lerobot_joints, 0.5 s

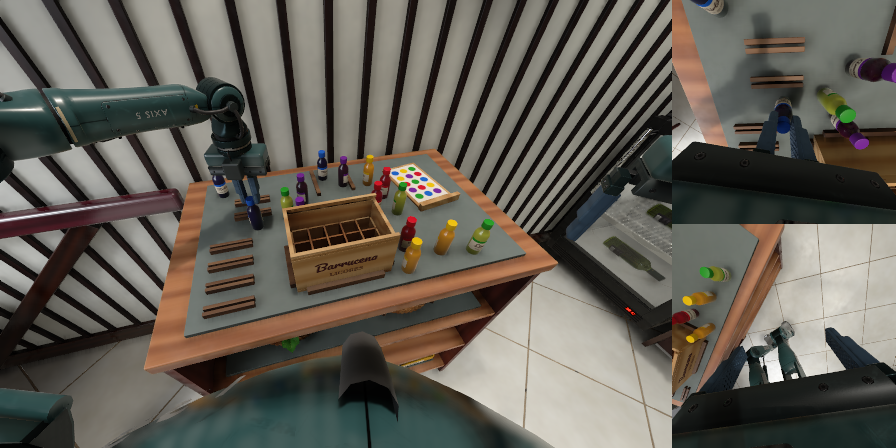R joints 135 77 -113 122 -71 103 -110, 335 -336 231, 0 0 -100, -43 -90 0, 110. L joints 100 40 -106 81 -81 82 -136, 541 240 102, 0 0 -100, 8 -100 0, 18. Torso joints 385. Base. Head 5 45. Camera 110 7 466, 70 6 -71, 9 -100 0
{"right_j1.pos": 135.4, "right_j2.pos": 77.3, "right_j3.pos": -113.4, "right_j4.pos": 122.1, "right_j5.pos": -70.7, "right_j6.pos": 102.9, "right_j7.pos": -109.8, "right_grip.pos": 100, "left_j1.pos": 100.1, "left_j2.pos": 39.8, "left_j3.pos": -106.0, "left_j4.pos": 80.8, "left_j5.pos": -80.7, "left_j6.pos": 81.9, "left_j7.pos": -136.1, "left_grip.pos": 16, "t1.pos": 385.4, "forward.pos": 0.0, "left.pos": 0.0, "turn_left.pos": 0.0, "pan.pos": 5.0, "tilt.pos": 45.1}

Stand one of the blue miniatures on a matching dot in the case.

{"right_j1.pos": 135.4, "right_j2.pos": 77.3, "right_j3.pos": -113.4, "right_j4.pos": 122.1, "right_j5.pos": -70.8, "right_j6.pos": 102.9, "right_j7.pos": -109.8, "right_grip.pos": 100, "left_j1.pos": 105.1, "left_j2.pos": 39.8, "left_j3.pos": -104.2, "left_j4.pos": 81.6, "left_j5.pos": -77.9, "left_j6.pos": 87.3, "left_j7.pos": -136.2, "left_grip.pos": 0, "t1.pos": 385.7, "forward.pos": -0.1, "left.pos": 0.1, "turn_left.pos": 0.0, "pan.pos": 4.9, "tilt.pos": 45.1}
